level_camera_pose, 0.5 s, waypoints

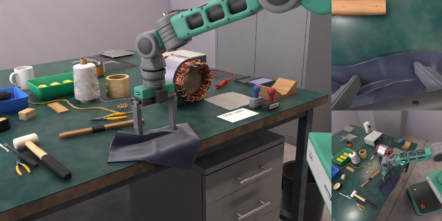R -47 419 1011, -1 100 1, 81 0 58, 109. Camera 1194, -1 33 94, 100 5 0
R488605503499600501581500558109

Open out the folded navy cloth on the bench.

R488606503501600500579499562109
